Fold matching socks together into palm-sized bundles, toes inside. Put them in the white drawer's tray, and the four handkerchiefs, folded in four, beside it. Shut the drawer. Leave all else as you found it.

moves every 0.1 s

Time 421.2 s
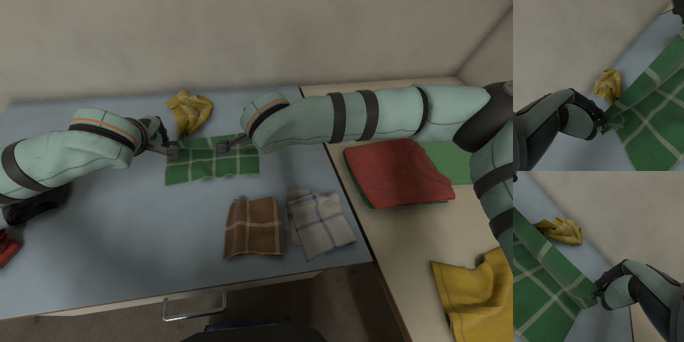C555 R499593340498598520487480597000t510542601i518543604m501546605e577544301 L448593332498598520513520403000t513461602i518455605m503458603e386565267 E495538

R502508489504500501500 L501508489504500501500
R502508489504500501500 L502508490504500501500
R502508490504500501500 L503508490504500501500
R502508491504500500500 L502507490504500501500
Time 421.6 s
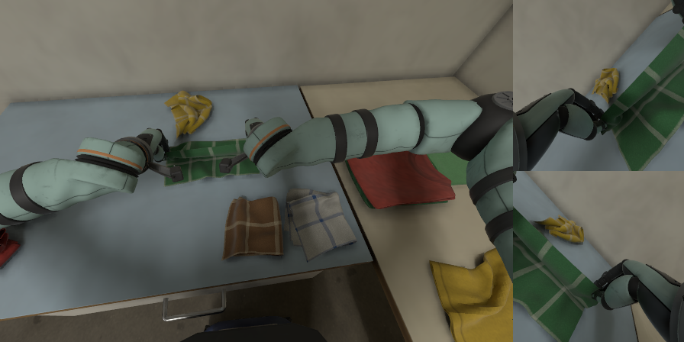C555 R499597336496597526487474596000t510542601i518543604m501546605e578547300 L448597328496596526513526404000t513461602i518455605m503458603e384569265 E495538

R501507491504500500500m503489494 L502506492504500500500
R501504493504500501500e499504499 L501504494503500500500
R501502496503500501500 L501502495503500501500
L501500497
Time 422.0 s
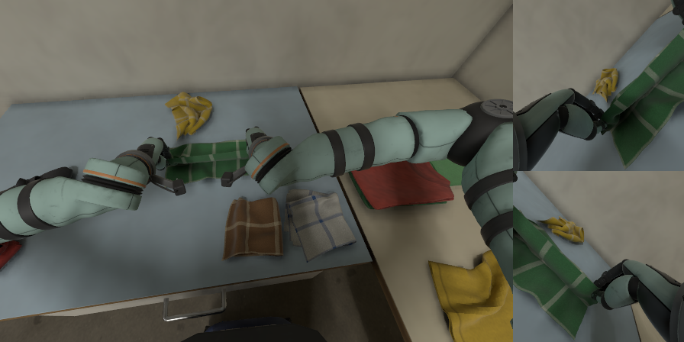C555 R499600335496595530487469594000t511542601i518544604m504547605e578550301 L449600326496595531513531406000t513461602i518455605m503458603e384572263 E495538

hold
R501498499
hold
hold
R500500498501500500500 L501500497501500500500
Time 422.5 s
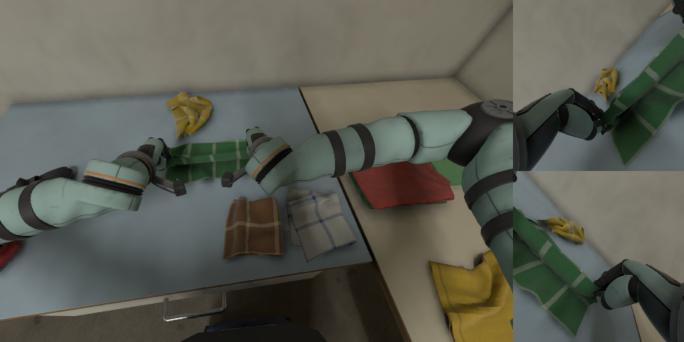C555 R500600334496595530487469594000t511542601i518544604m504547605e578550300 L449600326496595531513531406000t513461602i518455605m503458603e384572263 E495538

R500501496502500500500 L501501496502500500500
R501503494502500500500 L501503494502500500500
R501504493502500500500 L501504493502500500500
R501505492503500501500 L501505493502500500500
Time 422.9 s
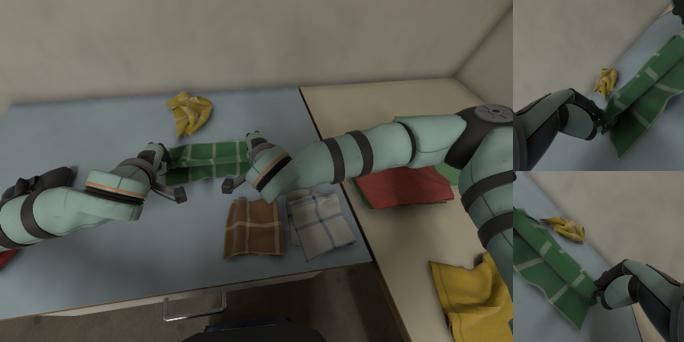C555 R500602333496594533487467593000t511542601i518544604m504547605e578552300 L449602324496594533513533407000t513461602i518455605m503458603e383574261 E495538

R501505492503500501500 L501505492503500501500
R501505492503500500500 L502505492503500501500
R501505492503500500500 L502505493503500500500
R501505493 L501504494
